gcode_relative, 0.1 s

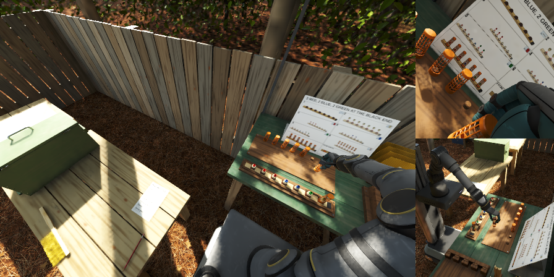R 575 -111 124, 4 0 -100, 100 -1 4, 17, tips 13 23 104, 20 53 106, 5 52 106. Base. Camera 5 198 725, 54 33 -77, 52 -86 0

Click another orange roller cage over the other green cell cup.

G91 G1 X-21.7 Y0.1 Z0.0 A0.0 B0.0 C0.0 S2.1
